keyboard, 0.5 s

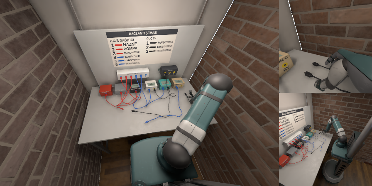R 530 753 585, -12 75 65, 98 0 18, 41, tips 16 9 124, 15 85 125, 6 44 74. Base. Head -7 50. Camera 811, 0 77 64, 100 0 0

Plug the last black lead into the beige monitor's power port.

> a6 f7 w24 q2 x8 thumb 0 5 0 index 0 -8 0
